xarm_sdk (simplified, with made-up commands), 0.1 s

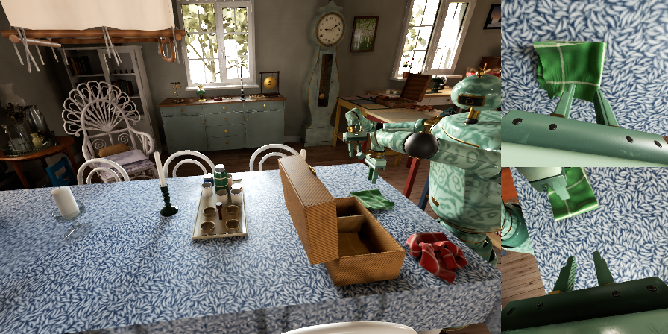R 507 -197 153, -7 42 -91, 98 18 0, 30. L 456 -24 96, 0 7 -100, 13 -99 -7, 34. Base. Camera 857 1073 683, 16 -88 -44, -99 -17 -3
right.set_servo_cartesian([507.4, -197.0, 153.4, 179.8, -25.0, 100.3])
right.set_gripper_position(235)
left.set_servo_cartesian([456.2, -24.1, 96.1, -176.2, -0.3, 7.2])
left.set_gripper_position(261)
base.move(0.0, 0.0, 0.0)

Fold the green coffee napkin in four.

right.set_servo_cartesian([507.5, -196.8, 153.3, 179.8, -25.1, 100.2])
left.set_servo_cartesian([465.1, -33.3, 95.5, -176.2, -0.2, 14.7])
base.move(0.0, 0.1, 0.0)
